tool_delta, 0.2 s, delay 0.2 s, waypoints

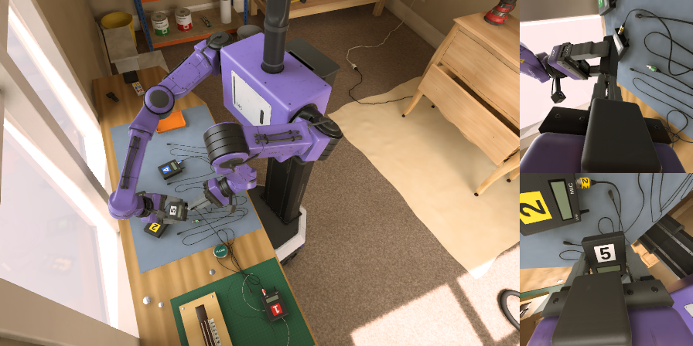R -253 993 508, 59 75 30, 9 -43 90, 64. L -189 958 512, -85 44 -29, 49 86 -14, 8. Base. Camera 1860, 4 82 56, 100 -5 0

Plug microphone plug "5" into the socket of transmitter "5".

R498500500500500499490 L503500504501501499492
